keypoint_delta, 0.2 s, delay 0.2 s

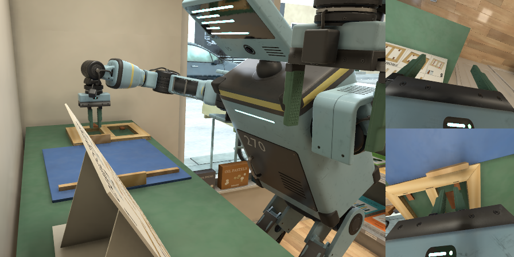R -364 316 1214, 1 100 -1, -89 0 -45, 20. L 170 93 387, 0 100 0, 49 0 -87, 110. Base. Camera 388, 1 25 97, 100 -4 0

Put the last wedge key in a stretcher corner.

R442506574496500498504500502 L500500500
